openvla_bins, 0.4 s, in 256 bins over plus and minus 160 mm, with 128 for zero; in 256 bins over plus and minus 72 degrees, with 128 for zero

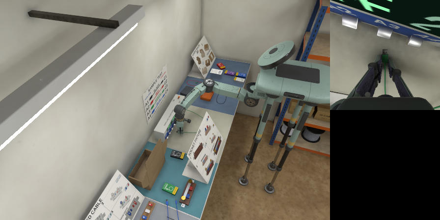R 131 174 1949, 8 71 70, 14 -70 70, 15. Base. Camera 1517, -8 -71 -70

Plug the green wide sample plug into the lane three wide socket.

122 119 115 128 132 132 0 128 128 128
